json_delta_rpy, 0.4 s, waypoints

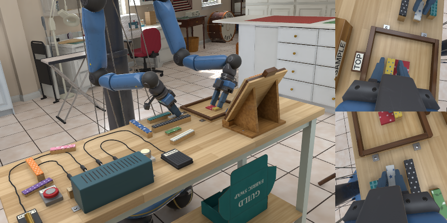R 388 -66 34, 16 51 -84, 95 -30 0, 23. L 498 111 42, -12 -52 -85, -97 22 0, 37. Camera 1307 -1098 585, -64 68 -36, 74 66 -8

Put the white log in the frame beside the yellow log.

{"right": {"position": {"x": 10.6, "y": 18.6, "z": 35.0}, "rotation": {"roll": -0.1, "pitch": 0.0, "yaw": -10.4}, "grip": 0.01}, "left": {"position": {"x": 9.6, "y": 11.6, "z": 32.7}, "rotation": {"roll": -0.8, "pitch": -0.1, "yaw": 11.9}}}
